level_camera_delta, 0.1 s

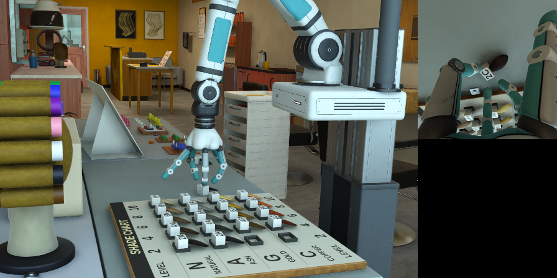R -7 383 1455, 0 100 0, 65 0 -76, 46, tips 0 -31 146, 111 -36 131, 18 25 146, -18 25 146, -113 -36 129. Base. Camera 433, 0 18 98, 100 -2 0

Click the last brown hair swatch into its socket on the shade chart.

R499512500500501500493t500505500i502500498m497496500r503496500l501499500 B500500500
